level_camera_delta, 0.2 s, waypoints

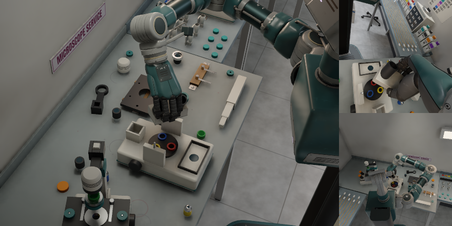R 44 954 898, 0 100 1, 43 1 -90, 44, tips 15 16 124, 20 75 125, 4 76 125, -13 76 121, -28 73 109. Base. Camera 1186, 4 73 68, 100 -5 0

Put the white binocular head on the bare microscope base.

R544517486500474499485t500526494i500484497m500492498r500497499l500500500 B500500500
